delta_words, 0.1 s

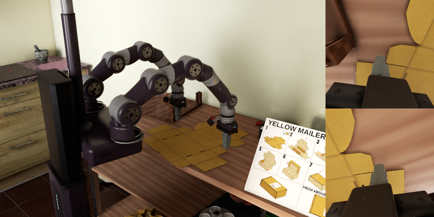R 271 789 1540, -1 100 0, 52 0 -86, 0. L 59 789 1889, 0 100 0, 52 0 -85, 0. Base. Camera 845, -1 36 93, 100 3 0

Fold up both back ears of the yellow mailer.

R down 4 open 1 L down 4 near 1 B500500500
